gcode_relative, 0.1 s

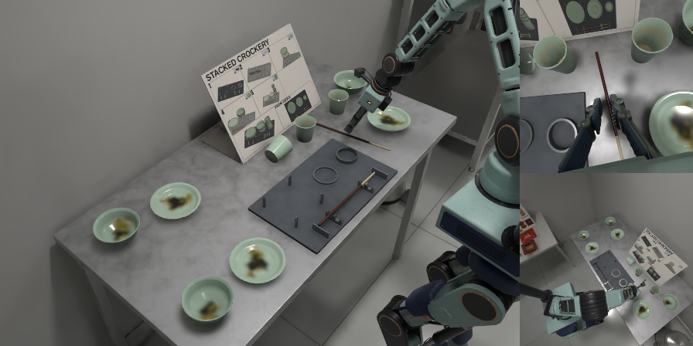R 555 -71 51, 38 11 -92, 29 -96 0, 20. Base. Camera -219 977 1041, 56 -47 -69, -66 -75 -2

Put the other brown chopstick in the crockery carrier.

G91 G1 X0.8 Y-0.6 Z-10.9
